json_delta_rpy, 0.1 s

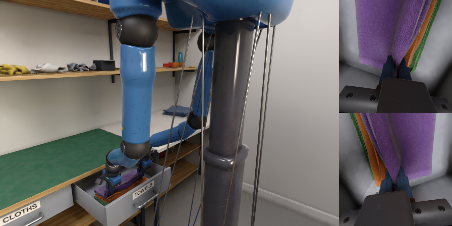R 440 -106 719, 27 -1 -96, 96 0 27, 13. L 441 109 719, 27 0 -96, -96 0 -27, 12. Base. Camera -374 634 1383, 61 -75 -25, -78 -63 1

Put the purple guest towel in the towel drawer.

{"right": {"position": {"x": -1.5, "y": -0.4, "z": 3.3}, "rotation": {"roll": 0.1, "pitch": 3.4, "yaw": 0.0}, "grip": 0.45}, "left": {"position": {"x": -1.4, "y": -0.2, "z": 3.1}, "rotation": {"roll": 0.2, "pitch": 3.4, "yaw": 0.0}, "grip": 0.44}}
